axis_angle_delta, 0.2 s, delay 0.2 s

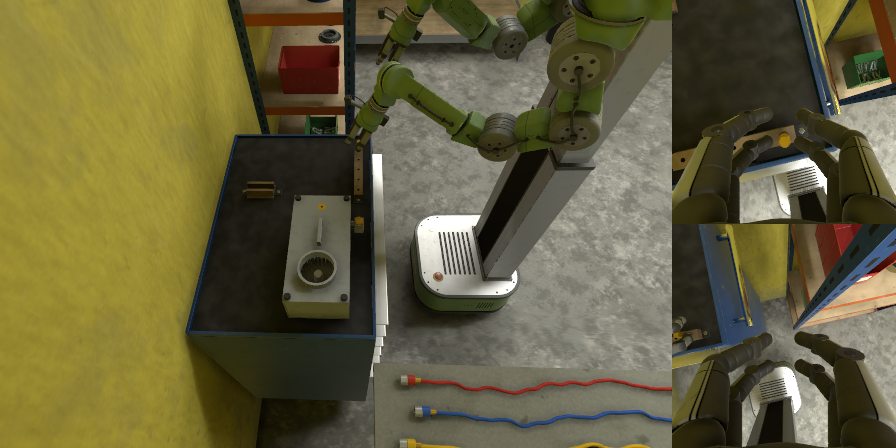R 431 -196 181, 39 -9 -91, -21 -98 1, 24, tips 18 -20 147, 18 20 147, -18 20 146, -18 -20 147. L 529 32 65, 40 -11 -91, -27 -96 0, 25, tips 18 21 147, 18 -21 147, -18 -21 146, -18 21 147. Base. Camera 542 920 926, 4 -55 -83, -100 -2 -3

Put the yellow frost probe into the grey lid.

right position: 0.0 0.0 0.0; rotation: -0.85 0.53 -0.03 0.1; gripper: 2.3; index: 0.0 0.0 0.0; middle: 0.0 0.0 0.0; ring: 0.0 0.0 0.0
left position: 0.0 0.0 -0.2; rotation: -0.30 -0.95 0.06 0.1; gripper: 1.6; thumb: 0.0 -0.5 0.0; index: 0.0 0.5 0.0; middle: 0.0 0.4 0.0; ring: 0.0 -0.5 0.0
base: 0.0 0.0 0.0
